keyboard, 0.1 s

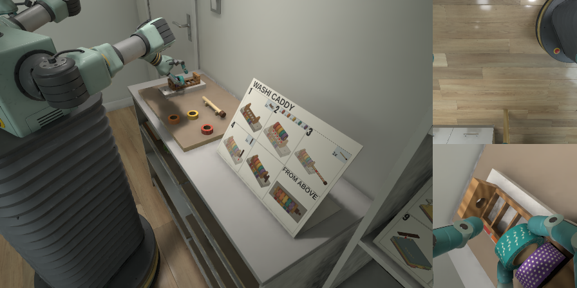R -173 558 1202, 61 70 36, -61 71 -36, 51, tips 0 -33 147, 29 17 147, -29 17 147. L -823 334 1111, 0 100 0, 87 0 -49, 142, tips 0 82 147, 71 -41 147, -71 -41 147. Base. Camera 650, 0 63 77, 100 0 0

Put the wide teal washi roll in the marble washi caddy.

R> a1 f1 i1 l1 x15
